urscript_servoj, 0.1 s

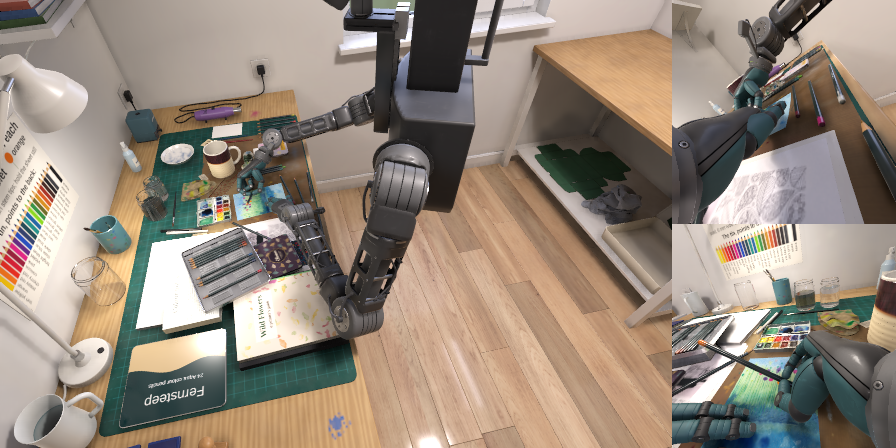R joints 34 32 -48 80 86 -43 7, 568 -59 764, -27 65 -71, 93 37 -1, 0, tips 18 36 106, 19 53 107, 6 45 62, -10 44 56. L joints 8 29 -48 114 14 -46 14, 425 -4 726, 19 -18 -97, -70 66 -26, 21, tips 55 -104 75, 24 -134 107, 4 -147 109, -15 -136 107. Torso joints 369. Base. Camera 23 804 1678, 18 -64 -75, -98 -22 -5
servoj([0.5958, 0.5616, -0.8361, 1.4035, 1.5086, -0.7585, 0.1181]) # right
rq_move(255) # right
set_thumb([0.018, 0.036, 0.106]) # right
set_index([0.019, 0.053, 0.107]) # right
set_middle([0.006, 0.045, 0.062]) # right
set_ring([-0.010, 0.044, 0.056]) # right
servoj([0.1366, 0.5024, -0.8381, 1.9960, 0.2518, -0.7992, 0.2364]) # left
rq_move(198) # left
set_thumb([0.055, -0.104, 0.075]) # left
set_index([0.024, -0.134, 0.107]) # left
set_middle([0.004, -0.147, 0.109]) # left
set_ring([-0.015, -0.136, 0.107]) # left
set_torso([0.369])
set_base([0.000, 0.000, 0.0000])

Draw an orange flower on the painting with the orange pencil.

servoj([0.5910, 0.5667, -0.8311, 1.4048, 1.5166, -0.7606, 0.1114]) # right
set_thumb([0.019, 0.050, 0.099]) # right
set_index([0.023, 0.037, 0.092]) # right
set_middle([0.006, 0.045, 0.063]) # right
servoj([0.1464, 0.4979, -0.8483, 1.9807, 0.2655, -0.8483, 0.2346]) # left
rq_move(239) # left
set_index([0.023, -0.123, 0.116]) # left
set_middle([0.004, -0.144, 0.111]) # left
set_ring([-0.015, -0.132, 0.110]) # left
